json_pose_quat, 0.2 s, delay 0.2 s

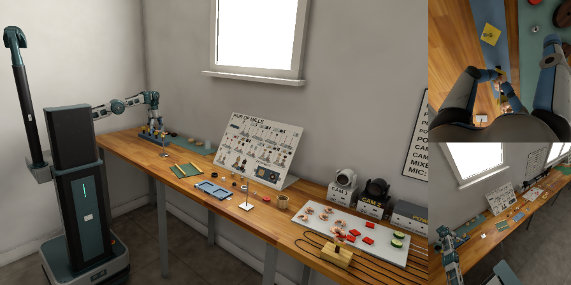R 80 -666 955, -2 -2 -100, -78 -62 3, 19, tips 0 -19 158, 111 0 149, 0 19 157, -110 0 148. Base. Camera -1693 415 1558, 68 -66 -33, -69 -72 2
{"arm": {"position": [0.080, -0.666, 0.955], "rotation": [0.014, 0.901, -0.433, -0.004], "gripper": 0.019, "thumb": [0.000, -0.019, 0.158], "index": [0.111, 0.000, 0.149], "middle": [0.000, 0.019, 0.157], "ring": [-0.110, 0.000, 0.148]}, "base": [0.000, 0.000, 0.000]}

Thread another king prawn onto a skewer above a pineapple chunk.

{"arm": {"position": [0.067, -0.658, 0.995], "rotation": [0.014, 0.904, -0.427, -0.004], "gripper": 0.020, "index": [0.114, 0.000, 0.146], "middle": [0.000, 0.020, 0.157], "ring": [-0.114, 0.000, 0.146]}}
